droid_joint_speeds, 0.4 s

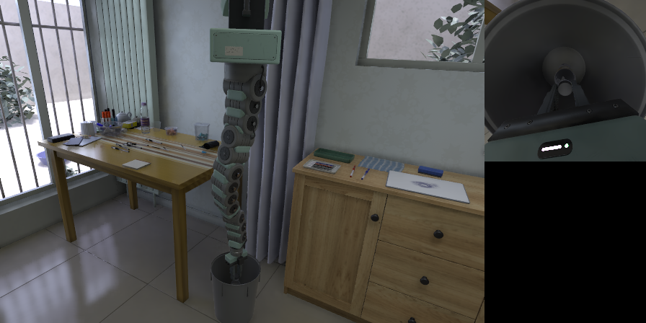R joints 40 -4 -6 11 -23 -11 116, 237 10 231, 1 -1 -100, 65 -76 1, 30. Torso joints 154. Base. Camera -1047 -15 1333, 94 1 -34, 2 -100 4

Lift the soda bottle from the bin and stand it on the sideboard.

[0.77, -0.04, -0.05, 0.00, -0.30, 0.02, 1.48, 1.00, -0.001, 0.000, 0.000, 0.000]
